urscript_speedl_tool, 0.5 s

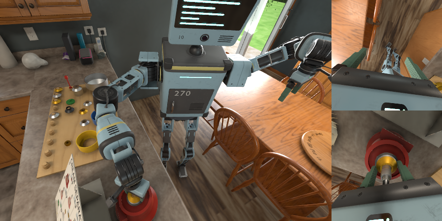R -81 660 212, 1 100 -1, -92 1 40, 57. L 598 409 573, 0 100 0, -84 0 -54, 110. Base. Camera 797, 4 69 72, 100 -6 0

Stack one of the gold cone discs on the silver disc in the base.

speedl(in_tool([0.001, 0.000, 0.010, 0.00, 0.00, 0.00]), a=5) # right
rq_move(98) # right
speedl(in_tool([0.000, 0.000, 0.000, 0.00, 0.00, 0.00]), a=5) # left
rq_move(0) # left
set_base([0.000, 0.000, 0.000])
